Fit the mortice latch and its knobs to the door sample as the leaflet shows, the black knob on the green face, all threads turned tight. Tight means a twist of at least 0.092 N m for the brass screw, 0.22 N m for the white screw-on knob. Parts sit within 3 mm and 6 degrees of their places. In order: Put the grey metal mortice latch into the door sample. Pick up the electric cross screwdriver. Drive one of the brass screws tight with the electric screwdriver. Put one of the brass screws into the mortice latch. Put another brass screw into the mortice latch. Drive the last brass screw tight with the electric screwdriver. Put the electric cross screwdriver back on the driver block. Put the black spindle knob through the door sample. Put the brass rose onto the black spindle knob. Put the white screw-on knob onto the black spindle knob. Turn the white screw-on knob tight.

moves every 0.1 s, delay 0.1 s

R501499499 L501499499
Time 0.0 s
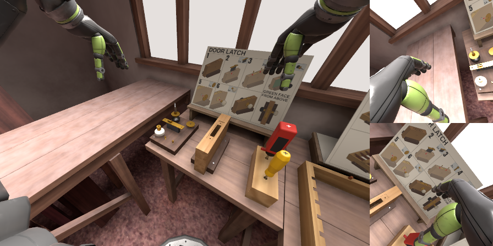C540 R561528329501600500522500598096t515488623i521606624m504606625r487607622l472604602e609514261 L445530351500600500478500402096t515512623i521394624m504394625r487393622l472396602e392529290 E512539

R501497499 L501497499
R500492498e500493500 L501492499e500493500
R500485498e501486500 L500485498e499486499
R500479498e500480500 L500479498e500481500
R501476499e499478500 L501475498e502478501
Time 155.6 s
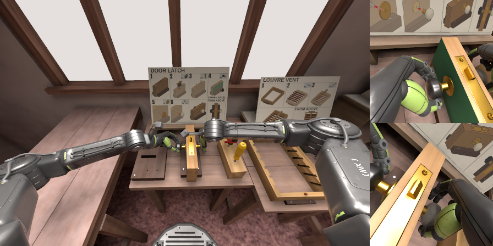C544 R525629343506599491500509600057t515509624i524582625m506582625r490540566l479539560e596563300 L494627338571569486501478402039t515481624i524428625m507427625r490457556l478458551e393583282 E500543

R500478506t501505500
R500485486t501506500
R500493465
R501503475t500501500
R502514495t500499500
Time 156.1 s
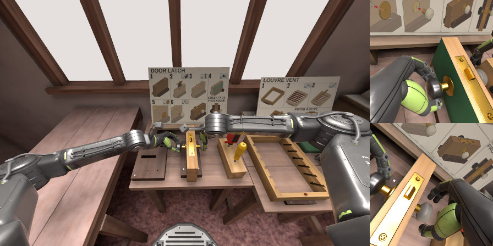C544 R525620340506599491500509600055t515512624i524582625m506582625r490540566l479539560e597559299 L494627338571569485501478402039t515482624i524428625m507427625r490457556l478458551e393583282 E500543

R502525500e497509501
R502529499m500497500
R502521509m501495500
R502508521
R500490518m500499500
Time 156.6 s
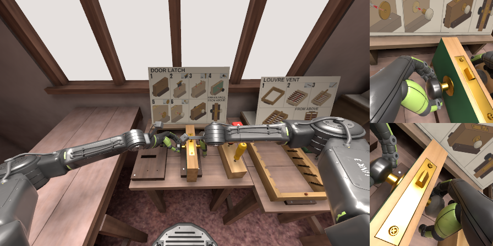C544 R525630338506599491500509600056t515512624i524582625m506583625r490540566l479539560e596563299 L494627338571569485501478402039t515481624i524428625m507427625r490457556l478458551e393583282 E500543

R499477507
R499473506m500501500
R500478506t501505500m500501500
R500485486t501506500e503490499
R500492465
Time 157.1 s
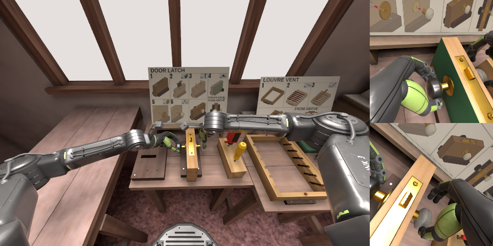C544 R525621345506599491500509600058t515509624i524582625m507582625r490540566l479539560e595559301 L494627339571569486501478402039t515481624i524428625m507427625r490457556l478458551e393583282 E500543

R502503475t500501500
R502513496t500499500
R501513502
Rm500497500
hold
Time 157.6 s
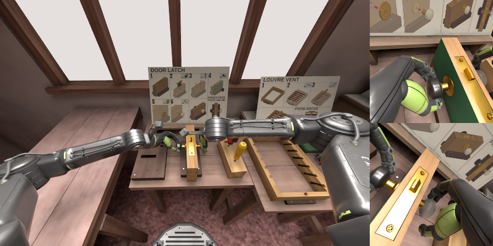C544 R525622337505600492500508600056t515512624i524583625m506585625r490540566l479539560e597559299 L494626339571569485501478402039t515481624i524428625m507427625r490457556l478458551e393583282 E500543

Rm500496500
R502504497
R502514496m500495500
R502524496
R502521508m500494500
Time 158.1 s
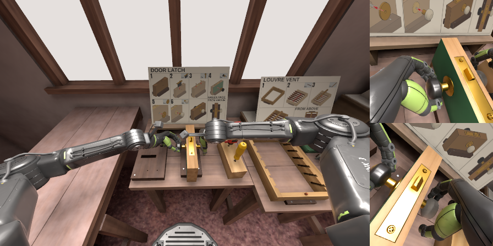C544 R525624337506600492500508600057t515512624i524583625m506585625r490540566l479539560e597561299 L494626338571569485501478402038t515481624i524428625m507427625r490457556l478458551e393583282 E500543

R502508521i499498500e492501504
R500490518m500499500
R499477507m500502500
R499474506i500501500m500503500
R500478506t501505500
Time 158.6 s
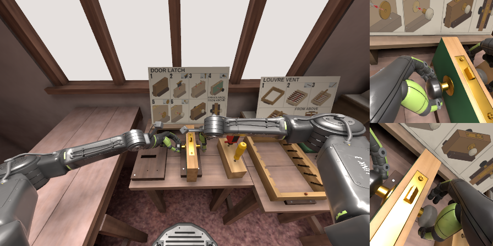C544 R525624343506599491500509600058t514507624i523582625m506581625r490540566l479539560e595561300 L494627338571569485501478402039t516481624i524428625m507427625r490457556l478458551e393583282 E500543

R500485486
R500493465
R501503475e503500498
R502514495t500499500
R502524500m500497500
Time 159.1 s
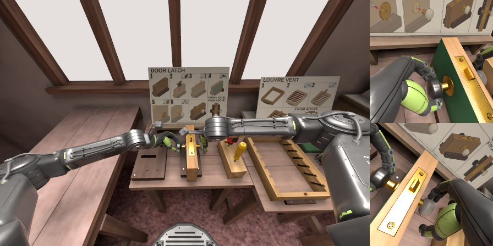C544 R525620336506600492500508600056t515512624i523583625m506585625r490540566l479539560e597558300 L494627339571569486501478402039t516481624i524428625m507427625r490457556l478458551e393583283 E500543

R502529499i500499500
R502522509i500497500m500495500
R502508521
R500490518m500499500
R499478507e497485503
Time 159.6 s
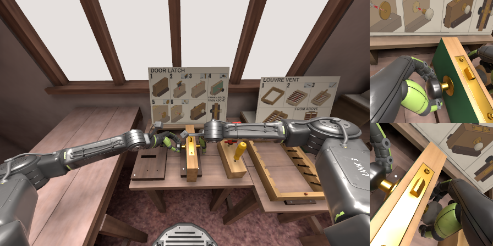C544 R525629342506599491500509600056t515511624i524582625m506581625r490540566l479539560e595563300 L494627338571569485501478402039t515481624i524428625m507427625r490457556l478458551e393583282 E500543

R499474506i500501500m500501500e499484502
R499478506t501505500
R500485486t501506500
R501492465t501505500
R501503475t500501500
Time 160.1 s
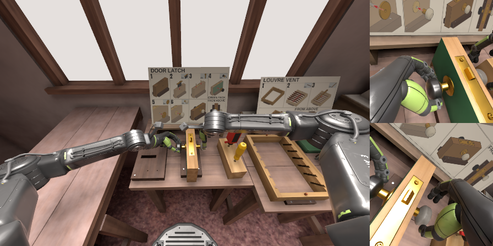C544 R525620340506599491500509600055t515512624i524583625m506582625r490540566l479539560e596558300 L494627338571569485501478402039t515481624i524428625m507427625r490457556l478458551e393583282 E500543

R502515495t500499500
R502525500e496511501
R502529499i500499500m500497500
R502521509i499497500m500495500
R502508521
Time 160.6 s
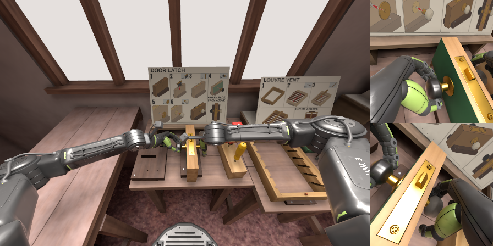C544 R525629337506599491500509600057t515512624i524583625m506584625r490540566l479539560e597562299 L494627338571569485501478402039t515481624i524428625m507427625r490457556l478458551e393583282 E500543

R500490518i500499500m500499500
R499477507
R499474506m500501500
R499478506t501505500e498486502
R500485486t501506500e503489499
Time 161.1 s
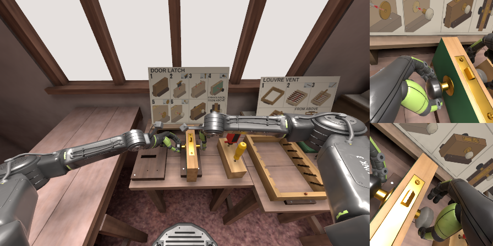C544 R525622344506599491500509600059t514508624i524582625m506582625r490540566l479539560e595560301 L494627339571569486501478402039t516481624i524428625m507427625r490457556l478458551e393583282 E500543

R500493465e508496496
R502504475t500501500
R502514495t500499500
R502524500
R502529499m500497500
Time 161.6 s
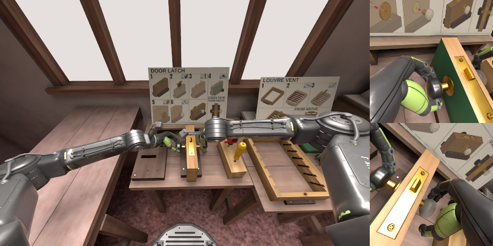C544 R524623337506600492500508600057t515512624i524583625m506585625r490540566l479539560e597559300 L494627339571569486501478402038t516481624i524428625m507427625r490457556l478458551e393583282 E500543

R502521509m500495500
R502508521
R500490518m500499500e495491504
R499477507
R499473506m500501500
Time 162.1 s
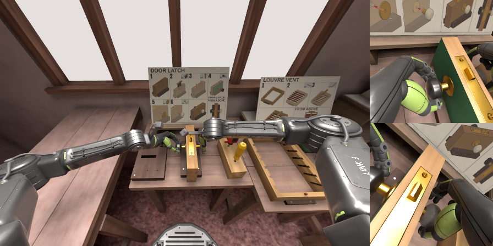C544 R525627343506599491500509600059t514508624i524582625m506581625r490540566l479539560e595562300 L494627338571569485501478402039t515481624i524428625m507427625r490457556l478458551e393583282 E500543

R500477506t501505500
R500485486t501506500
R500492466
R501504475t500501500
R502515495t500499500
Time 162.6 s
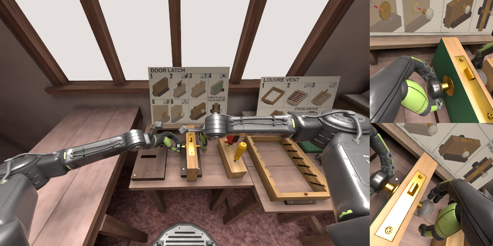C544 R524619336506599492500508600055t515512624i524582625m506583625r490540566l479539560e597557300 L494627338571569486501478402039t515481624i524428625m507427625r490457556l478458551e393583282 E500543

R502525500e497509501
R503529499m500497500e498512500
R503521509e496511501
R502508521m500495499e494504503
R500490518m500499500
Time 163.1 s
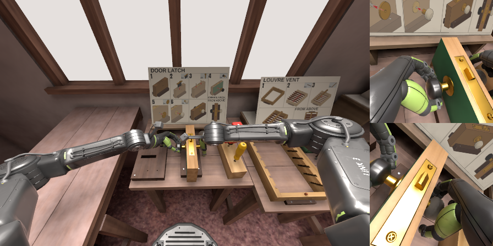C544 R525630340506599491500509600055t515512624i524582625m506582625r490540566l479539560e596562300 L494627338571569485501478402039t515481624i524428625m507427625r490457556l478458551e393583282 E500543

R499476507
R499473506
R499478506t501505500m500501500
R500485486t501506500 Lt506471492i497516495m499514496
R500493466e505495497
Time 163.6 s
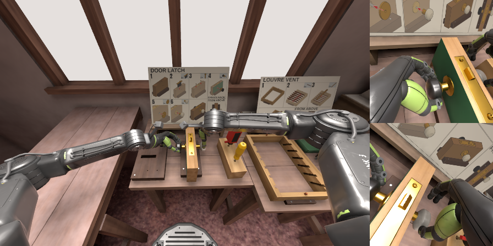C544 R524620344506599491500509600057t515510624i524582625m506582625r490540566l479539560e595558301 L494627338571569485501478402039t515481624i524428625m507427625r490457556l478458551e393583282 E500543

R501504475t500501500
R502515495t500499500
R503524500
R503529498m500497500
R502522508
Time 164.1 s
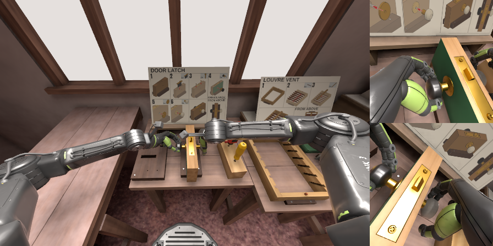C544 R525626337506600492500508600058t515512624i525584625m506586625r490540566l479539560e597560299 L494626338571568485501478402038t515481624i524428625m506427625r490457556l478458551e393583282 E500543

R502508521m500495500
R500490518m500499500
R499477508e499486502
R499474507t500503500m500501500e499483502
R499477506t501506500
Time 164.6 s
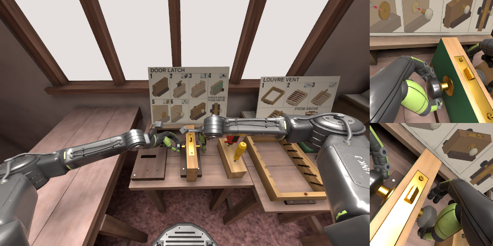C544 R525624343506599491500509600061t515506624i524582625m506581625r490540566l479539560e595560300 L494626338571569485501478402038t515481624i524427625m506427625r490457556l478458551e393583282 E500543

R499485485t501508500
R500492465
R502504475t500501500
R502515495t500499500
R502525500
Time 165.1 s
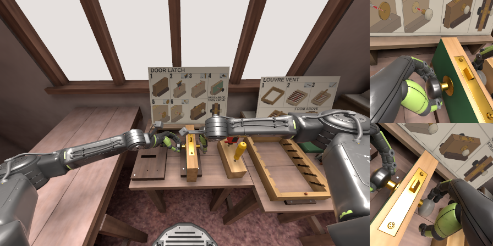C544 R524620336506600492500508600054t515513624i524582625m506583625r490540566l479539560e597557300 L494626339571569485501478402038t515481624i524427625m506427625r490457556l478458551e393583283 E500543

R502529499e496512501
R502522509t500499500
R502508521m500496500
R501490517m500499500
R499477507
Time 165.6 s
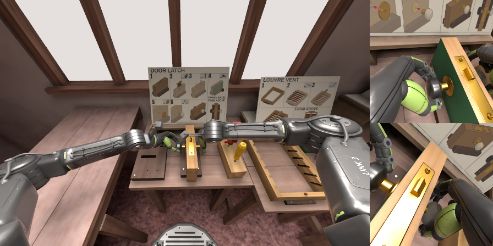C544 R525630342506599491500509600057t515510624i524582625m506582625r490540566l479539560e595562300 L494627338571569485501478402038t515481624i524427625m506427625r490457556l478458551e393583282 E500543

R499473507
R499478510t500506500
R499488508t500507500
Rt500507500
Rt501507500
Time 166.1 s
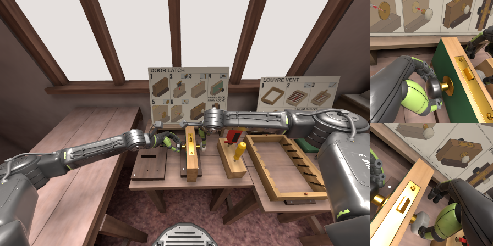C544 R524620346506599491500509600059t514508624i524582625m506582625r490540566l479539560e595558301 L494627338571569485501478402038t515481624i524427625m506427625r490457556l478458551e393583282 E500543

R501498499t501508500
R501498496t502508500 Lt505472493
R501497478t502507500
R501497462e506498496
R501504475t500499500e503500498
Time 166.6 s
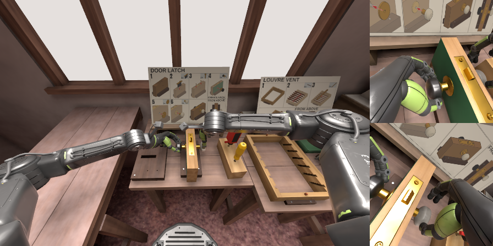C544 R524620339506599491500509600051t516516624i524582625m506582625r490540566l479539560e596557300 L494627338571568485501478402039t515481624i524427625m506427625r490457556l478458551e393583282 E500543

R501514496t499496500
R502524500
R502528498i499500500
R502522508t500498500
R502509521m500496500
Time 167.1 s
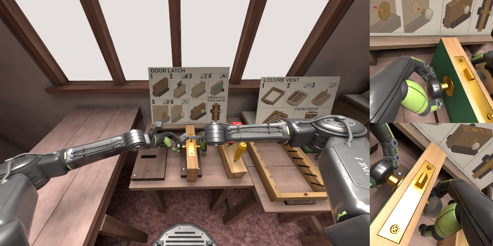C544 R525629337506599491500509600056t515512624i524583625m506584625r490540566l479539560e596561299 L494627338571568485501478402038t515481624i524427625m506427625r490457556l478458551e393583282 E500543

R500490518m500499500e494492504
R499477507
R499473507
R499477509t501506500
R499484501t501508500
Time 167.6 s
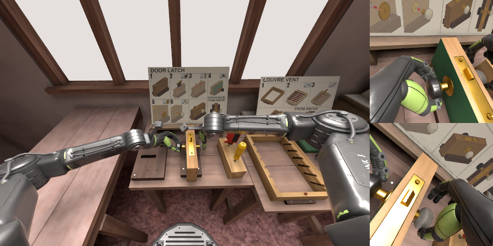C544 R525622344506599491500509600061t515506624i523582625m506582625r490540566l479539560e595558301 L494626339571569485501478402038t515481624i524427625m506427625r490457556l478458551e393583283 E500543

R500489490t501507500
R501495485505500500500t500502500
R501500485510500500500t500499500
R501505488513500500500
R501508492515500500500e500509499
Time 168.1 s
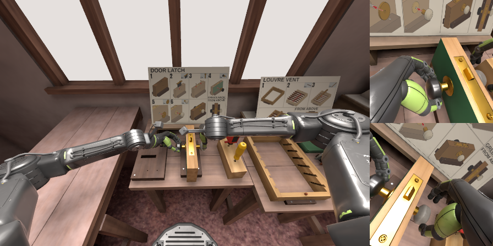C544 R524619340506600502500498600054t515513624i523582625m506582625r490540566l479539560e597557300 L494626338571569485501478402038t515481624i524427625m506427625r490457556l478458551e393583282 E500543

R501510494516500500500e498510500
R500510495516500500500
R500509495514500500500
R501507496511500500500
R501504497507500500500
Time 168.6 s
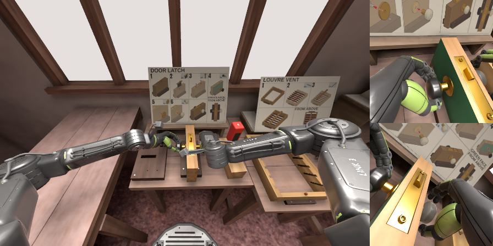C544 R525624339506595529500470596055t515512624i523582625m506582625r490540566l479539560e596564299 L494626338571569485501478402038t515481624i524427625m506427625r490457556l478458551e393583282 E500543

hold
R501500499501500500500
hold
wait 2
Rt500505500i500495500m500495500
hold
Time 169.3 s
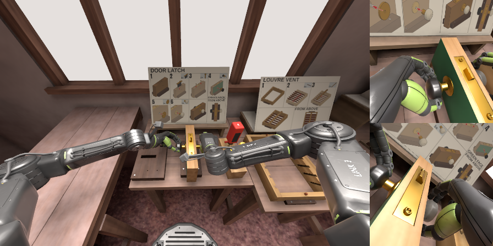C544 R525625338506594534500466594055t515512624i523582625m506582625r490540566l479539560e596566299 L494626338571569485501478402038t515481624i524427625m506427625r490457556l478458551e393583282 E500543

Ri500495500m500495500
R500499499t500504500i500501500m500499500
Rt500504500i500501500m500501500
Rm500501500
Rt499504500
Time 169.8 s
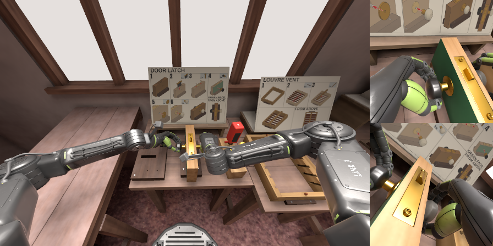C544 R525625339506594534500466594045t516519624i523580625m506579625r490540566l479539560e596566299 L494626338571569485501478402038t515481624i524427625m506427625r490457556l478458551e393583282 E500543

hold
Rt499500500
Rt501506499i500496500m500496499r500500499l500500499
Rt501514497i500492499m500492498r500500497l500500497
Rt502521495i499489499m500489497l501500497
Rr500500497
Rt502520495i499490499m500489498r500500497l501501497
Rt502520495
Rr500500497
Rr500501497l500500498
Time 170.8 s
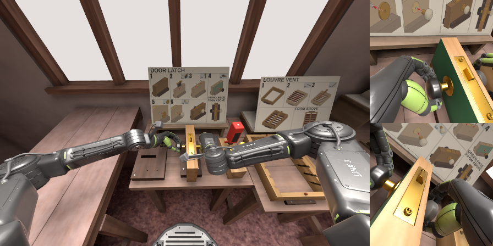C544 R525625338506594534500466594040t515522624i524577625m506577625r490540561l479540555e596566299 L494626338571569485501478402038t515481624i524427625m506427625r490457556l478458551e393583282 E500543

R501498500496500500500
R501498502488500500500r500501497l500500498
R501498503483501500500 Li496517496m501515495
R501498503481501500500
R500498503481500500500t503521495r500501499l500501499e497485503
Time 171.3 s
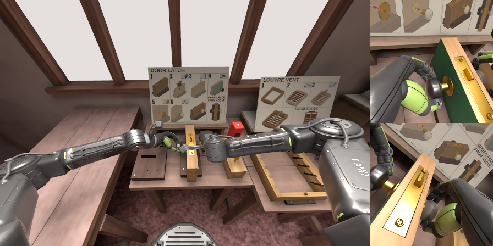C544 R525625339506598519500481598040t515522624i524577625m507577625r490541557l479540552e597563299 L494626339571569485501478402038t515481624i524427625m506427625r490457556l478458551e393583283 E500543

R501498504481500500500
R501499504482500500500
R501499504482501500500r499501499l500501499
R501499504481501500500
R501500504481500500500
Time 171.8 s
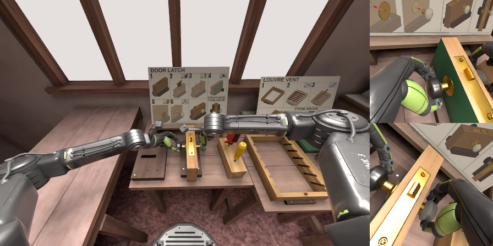C544 R525625340506598480501520598040t515521624i524576625m507576625r490542556l478541551e595558301 L494626339571569485501478402039t515481624i523426626m507427625r490457556l478458551e393583283 E500543

R501500504481500500500
R501500504481501500500
R501501504481501500500
R501501504481500499500t503523494i498493499m499492498r500501500
R501500503486500499500
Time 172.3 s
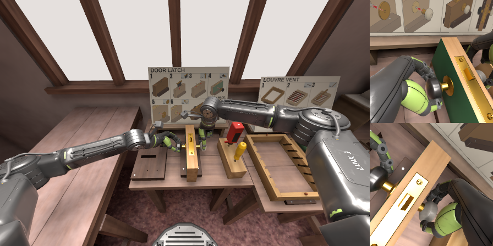C544 R525625340505584446500554584040t515520625i524575625m507575625r490542556l478541551e588559304 L494626338571569485501478402039t515481624i523426626m507427625r490457556l478458551e393583283 E500543

R501500501493501500500
R501499500
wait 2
Rt502512498i500497500m500496500
Rt501500500i500499500m500499500
R501500500500500499500t500498500i500502500m500502500
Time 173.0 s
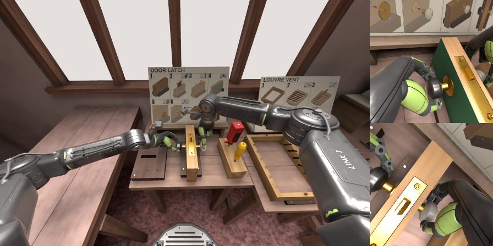C544 R524625340505579439500562579040t515520625i523576625m506575625r490543556l478541551e584560305 L494626338571569485501478402039t515481624i523426626m507427625r490457556l478458551e393583282 E500543

R501500499t500496500i500504500m500504500
Rt500491499i500509500m500509500r500499502l500499501
Rt500491499i500506500m500506500r500500504l501498505
Rt500495500i500502500m500503500r500499505l500499504
Rr500499503l501498504
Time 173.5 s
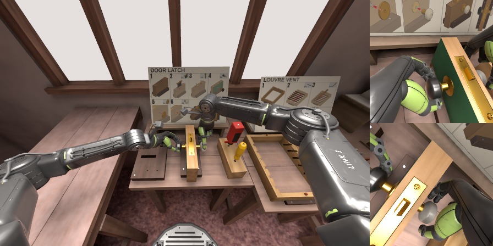C544 R525625340505579438501562579056t515511624i524583625m506583625r490542558l478540552e584560305 L494626338571569485501478402039t515481624i523427626m507427625r490457556l478458551e393583282 E500543

R501499498503500500500t500502500i500499500r500497504l501499504
R501498497509500500500l501499504
R501497496514500500500r500499504l500501503e513493495
R500497495517500500500l500500501e513491495
R500498495517500500500l500500501
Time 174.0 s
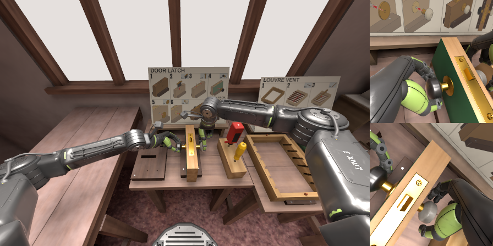C544 R525625340506586448501552586056t515511624i523582625m506583625r490540564l479539559e588559304 L494627338571569485501478402039t515481624i523426626m507427625r490457556l478458551e393583282 E500543

R500499495516500500500r500500501
R500498496517499501500
R501498495517499501500
R500499494517500500500
R500499495517500500500
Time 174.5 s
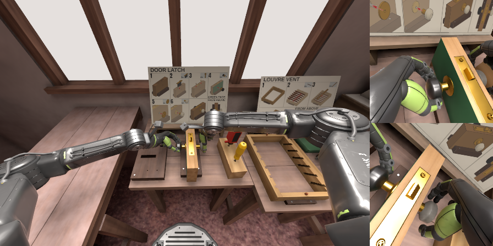C544 R525625340506598480500521598056t515512624i523582625m506583625r490540566l478539560e595557301 L494626338571569485501478402039t515481624i523426626m507427625r490457556l478458551e393583282 E500543

R500499495516500500500 Lt504472493i498517495
R501500495516500500500e503505498
R500500495517500500500e502506499
R500500496517500500500e499509500
R500500495516499500500e498510500
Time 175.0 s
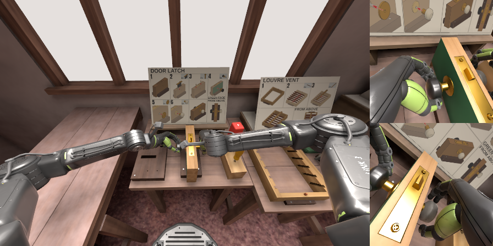C544 R525626339506599515500485599056t515511624i523582625m506583625r490540566l478539560e596560299 L494627338571568485501478402039t515481624i523427626m507427625r490457556l478458551e393583282 E500543

R501499496514499500500
R501499497510500500500
R500500498505500500500
hold
hold
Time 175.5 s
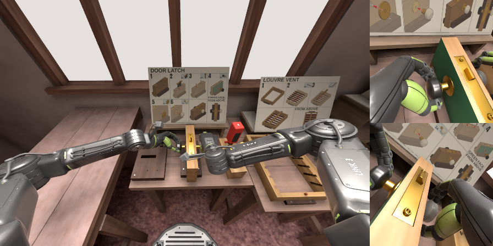C544 R525625338506594534499466594056t515511624i523582625m506583625r490540566l478539560e596565299 L494627338571569485501478402039t515481624i523426626m508427625r490457556l478458551e393583282 E500543

hold
Rt500505500i500495500m501495500
hold
Rt500505500i500495500
Rt500504500i500495500m500496500
Rt500504500i501500500m500496500
Ri500501500m499500500
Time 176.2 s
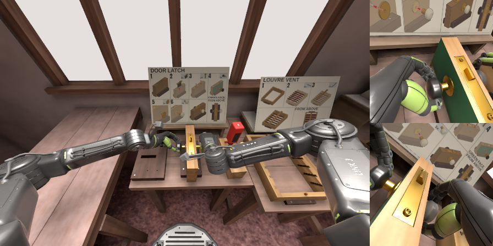C544 R525625339506594533499467594046t515517624i524577625m507578625r490540566l478539560e596565299 L494627338571569485501478402039t515481624i523427626m508427625r490457556l478458551e393583282 E500543

Rt500504500m500501500
Rt500502500i499498500m500498500
Rt501510499i499493500m500493499r500501498l501501498
Rt501517496i499489498m499489497r500500497
Rt502520495i499489498m499489497l501501497
Rt502521495i499488498m500488497r500500497
Ri499489498m500488497r500500497l500500498
Rl500500498
Rr500500497l500500498
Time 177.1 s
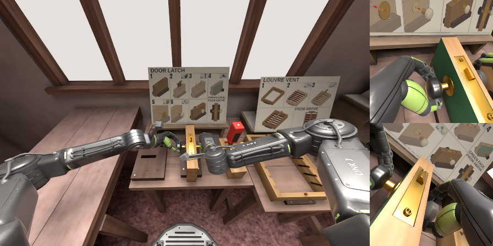C544 R525625339506594533499467594039t515521624i524575625m506576625r490540561l479540556e596565299 L494627338571569485501478402039t515481624i523427626m508427625r490457556l478458551e393583282 E500543

R501499500496501500500
R501498501489501500500r500501497l500501498
R501498502483500500500
R501498503481500500500
R501499503481500500500i499491499m500490498r500501498l500501498
